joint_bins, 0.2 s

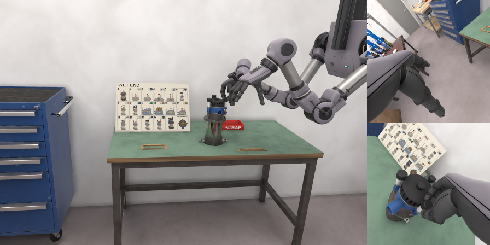R joints 24 -7 96 -41 -100 51, 530 -322 289, 0 -1 -100, 44 -90 0, 22, tips 15 29 124, 22 66 124, 5 66 125, -12 43 56, -28 41 51. L joints 39 3 105 3 -107 1, 590 285 412, 0 0 -100, -100 0 0, 96, tips 15 12 123, 26 -105 124, 5 -106 125, -16 -106 122, -40 -102 103. Torso joints 518. Base. Camera 900 1314 653, -7 -95 -30, -100 6 4

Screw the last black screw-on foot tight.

120 133 144 150 138 93 58 128 127 128 128 129 128 128 129 128 128 128 128 128 128 128 128 128 128 128 128 128 255 128 128 128 128 128 128 128 128 128 128 128 128 128 128 128 128 128 128 128
